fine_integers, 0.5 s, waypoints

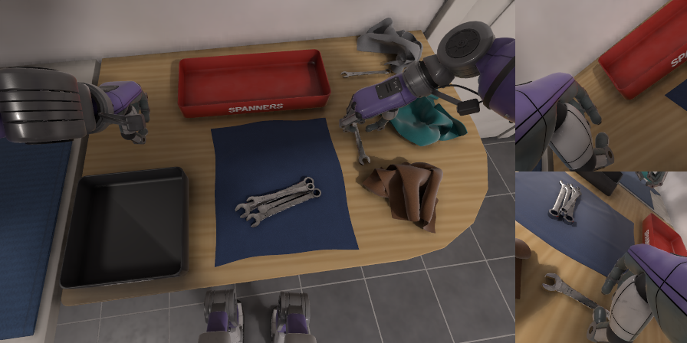R 472 -228 16, 0 0 -100, -5 100 0, 11, tips 17 29 106, 17 65 108, 6 44 74, -10 40 66. L 431 215 87, 0 0 -100, -100 -5 0, 6, tips 18 -32 107, 18 -62 108, 6 -44 74, -10 -40 66. Base. Head 0 66. Camera 159 0 496, 41 0 -91, 0 -100 0
47190,-22794,1578,829,-31386,-69,1072,1717,2863,10638,1741,6504,10811,628,4365,7400,-994,4045,6598,43140,21502,8742,22767,-21618,-62,572,1758,-3212,10660,1791,-6202,10754,648,-4367,7415,-997,-4047,6575,0,0,0,-8,11526

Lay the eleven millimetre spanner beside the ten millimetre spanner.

47109,-22902,-271,822,-31471,76,1051,1694,2883,10645,1709,6505,10801,625,4367,7412,-996,4045,6607,43124,21485,8733,22767,-21618,-63,642,1769,-3218,10660,1786,-6188,10742,571,-4396,7374,-1001,-4083,6552,-7,2,0,-8,11504
